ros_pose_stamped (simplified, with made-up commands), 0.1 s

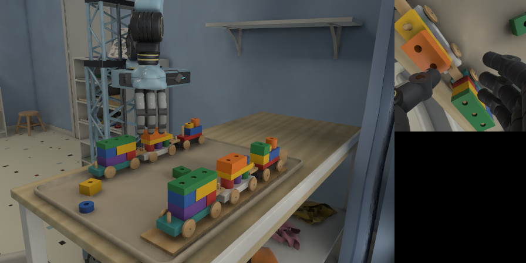R 475 -406 138, -1 1 -100, 76 -65 -1, 54, tips 0 -40 176, 30 39 178, 0 37 178, -30 39 178. Base. Camera 1096 -1063 357, -54 80 -26, 82 57 2
pose: {position: {x: 0.4748, y: -0.4063, z: 0.1384}, orientation: {x: -0.908, y: -0.420, z: 0.002, w: 0.006}}
gripper: {position: 0.0542}
thumb: {thumb_x: 0.0000, thumb_y: -0.0401, thumb_z: 0.1761}
index: {index_x: 0.0303, index_y: 0.0388, index_z: 0.1782}
middle: {middle_x: 0.0000, middle_y: 0.0375, middle_z: 0.1780}
ring: {ring_x: -0.0303, ring_y: 0.0388, ring_z: 0.1782}
base: {forward: 0.0000, left: 0.0000, turn_left: 0.000}

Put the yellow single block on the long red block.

pose: {position: {x: 0.4793, y: -0.4696, z: 0.1382}, orientation: {x: -0.944, y: -0.331, z: 0.002, w: 0.001}}
gripper: {position: 0.0549}
thumb: {thumb_x: 0.0000, thumb_y: -0.0404, thumb_z: 0.1764}
index: {index_x: 0.0303, index_y: 0.0373, index_z: 0.1782}
middle: {middle_x: 0.0000, middle_y: 0.0376, middle_z: 0.1779}
ring: {ring_x: -0.0303, ring_y: 0.0381, ring_z: 0.1781}
